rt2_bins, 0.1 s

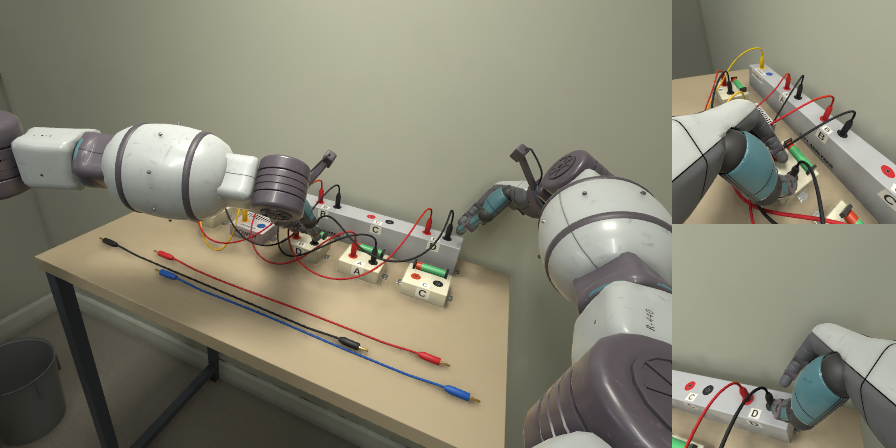R 1051 -322 119, -4 59 -80, 100 0 -5, 9, tips 21 37 153, 23 79 155, 9 55 91. L 906 -15 72, 54 -31 -78, -38 -92 10, 10, tips 22 -37 153, 23 -80 155, 8 -54 95. Base. Camera 260 -314 483, 83 30 -48, 40 -91 11

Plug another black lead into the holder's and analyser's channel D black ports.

0 128 118 143 128 128 128 235 128 128 128 128 128 128 128 128 128 119 133 141 128 128 128 227 128 128 128 128 128 128 128 128 128 128 128 128
